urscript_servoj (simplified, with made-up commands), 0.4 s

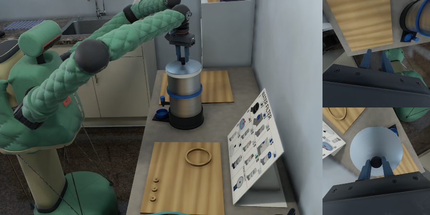R joints 132 22 -112 89 -52 87 -4, 757 -3 347, 0 0 -100, -89 46 0, 30. L joints 116 51 -87 103 -68 108 -149, 705 275 343, 0 0 -100, -41 -91 0, 28. Torso joints 473. Base. Camera 832 -1430 984, -12 84 -53, 99 9 -8
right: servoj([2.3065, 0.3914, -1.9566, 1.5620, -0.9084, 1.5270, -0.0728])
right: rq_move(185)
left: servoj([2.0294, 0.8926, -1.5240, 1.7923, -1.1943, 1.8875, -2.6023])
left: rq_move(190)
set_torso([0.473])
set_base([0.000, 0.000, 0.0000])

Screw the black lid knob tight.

right: servoj([2.4224, 0.3330, -2.1388, 1.5635, -0.7746, 1.4227, 0.7857])
right: rq_move(204)
left: servoj([2.0295, 0.8914, -1.5240, 1.7897, -1.1943, 1.8883, -2.6035])
set_base([0.000, 0.000, 0.0004])
